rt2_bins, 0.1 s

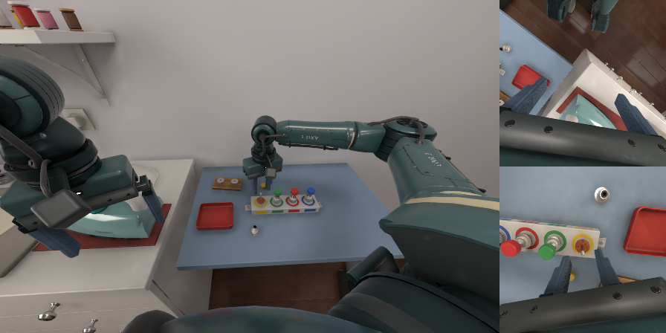R 437 -264 101, 0 0 -100, 11 99 0, 38. L 343 75 247, 0 0 -100, 0 100 0, 110. Base. Camera 106 -41 495, 70 -38 -61, -48 -88 0

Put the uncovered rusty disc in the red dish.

0 128 129 116 128 128 128 166 128 128 128 128 128 128 0 128 128 128
